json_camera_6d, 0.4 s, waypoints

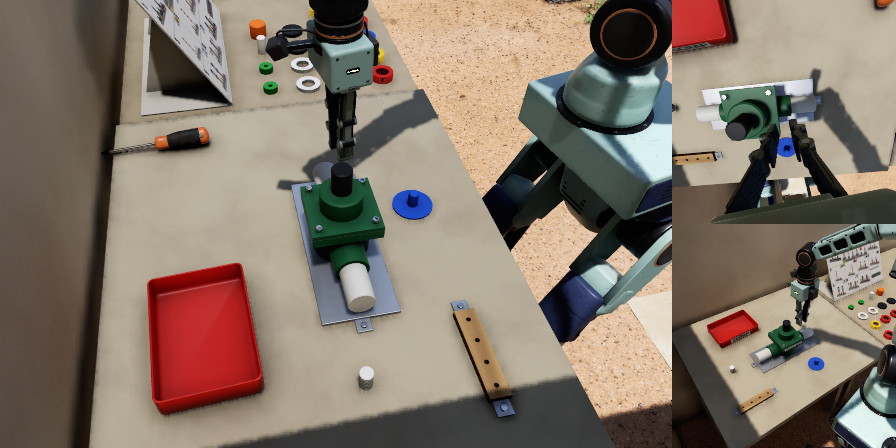R 7 -125 868, 2 67 74, -36 -68 63, 21. Base. Camera 717, 1 -67 -74
{"arm": {"position": [0.007, -0.125, 0.868], "rotation": [-0.932, 0.280, -0.231, -0.362, -0.684, 0.633], "gripper": 0.021}, "base": [0.000, 0.000, 0.000]}

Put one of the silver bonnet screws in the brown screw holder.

{"arm": {"position": [0.042, -0.097, 0.871], "rotation": [-0.755, 0.481, -0.446, -0.656, -0.561, 0.505], "gripper": 0.021}, "base": [0.000, 0.000, 0.000]}
